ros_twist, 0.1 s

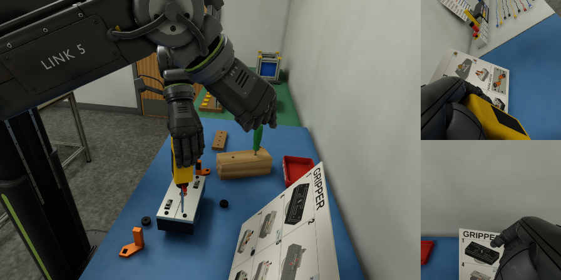R 661 -232 407, 3 62 -78, 93 -30 -20, 51, tips 13 -5 104, 13 80 107, 5 37 62, -8 34 55, -18 33 50. L 525 -184 271, -1 1 -100, -43 90 1, 36, tips 13 -16 104, 17 -64 105, 3 -65 105, -11 -65 102, -23 -60 92. Base. Camera 653 -596 570, -13 85 -51, 99 16 3

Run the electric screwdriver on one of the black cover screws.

right_twist: {linear: {x: -0.001, y: 0.004, z: 0.001}, angular: {x: 0.00, y: 0.00, z: 0.00}}
right_gripper: {position: 0.050}
right_thumb: {thumb_x: 0.000, thumb_y: 0.000, thumb_z: 0.000}
right_index: {index_x: 0.000, index_y: 0.000, index_z: 0.000}
right_middle: {middle_x: 0.000, middle_y: 0.000, middle_z: 0.000}
right_ring: {ring_x: 0.000, ring_y: 0.000, ring_z: 0.000}
right_little: {little_x: 0.000, little_y: 0.000, little_z: 0.000}
left_twist: {linear: {x: -0.001, y: 0.000, z: -0.006}, angular: {x: -0.02, y: -0.02, z: -0.03}}
left_gripper: {position: 0.021}
left_thumb: {thumb_x: 0.000, thumb_y: 0.000, thumb_z: 0.000}
left_index: {index_x: 0.000, index_y: 0.000, index_z: 0.000}
left_middle: {middle_x: 0.000, middle_y: 0.000, middle_z: 0.000}
left_ring: {ring_x: 0.000, ring_y: 0.000, ring_z: 0.000}
left_little: {little_x: 0.000, little_y: 0.000, little_z: 0.000}
cmd_vel: {linear: {x: 0.000, y: 0.000}, angular: {z: 0.00}}
